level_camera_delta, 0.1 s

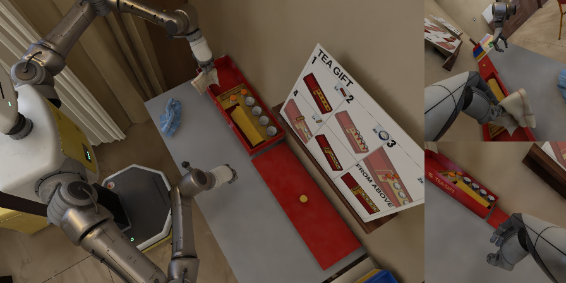R -25 1044 284, 0 100 0, 87 0 49, 24, tips 15 31 134, 25 71 135, 6 71 135, -12 71 132. L -88 931 731, 9 99 5, -48 0 88, 0, tips 17 -43 133, 18 -59 134, 7 -49 68, -11 -47 60. Base. Camera 1169, -6 92 39, 100 6 0

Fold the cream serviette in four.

R502499490500500500501t500500500i500500500m500500500 L487504469499500502500t501487495i502512495m500500500r500500500
